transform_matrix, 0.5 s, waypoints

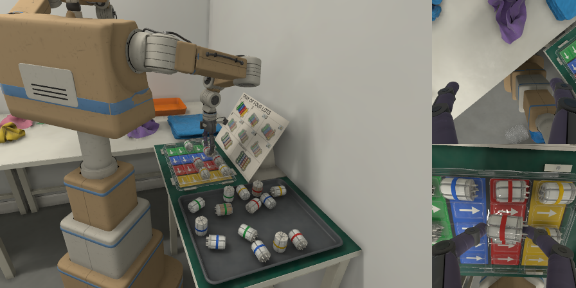R 332 -309 85, 0 0 -100, -77 -63 0, 46, tips 0 -31 146, 0 31 146. L 413 230 373, 0 0 -100, 0 -100 0, 126, tips 0 75 146, 0 -74 147. Base. Camera -631 -662 634, 85 28 -45, 34 -94 5
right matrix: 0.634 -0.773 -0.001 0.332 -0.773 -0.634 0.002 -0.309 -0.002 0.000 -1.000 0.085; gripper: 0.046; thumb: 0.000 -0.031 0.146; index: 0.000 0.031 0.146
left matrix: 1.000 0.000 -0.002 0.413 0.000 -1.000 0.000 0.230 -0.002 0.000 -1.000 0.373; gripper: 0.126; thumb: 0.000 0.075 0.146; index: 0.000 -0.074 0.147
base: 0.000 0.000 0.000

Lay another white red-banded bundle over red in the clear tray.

right matrix: 0.632 -0.775 0.003 0.332 -0.775 -0.632 0.005 -0.310 -0.002 -0.005 -1.000 0.078; gripper: 0.032; thumb: 0.000 -0.021 0.144; index: 0.000 0.017 0.143
left matrix: 1.000 0.000 -0.001 0.413 0.000 -1.000 -0.001 0.230 -0.001 0.001 -1.000 0.373
base: 0.000 0.000 0.001
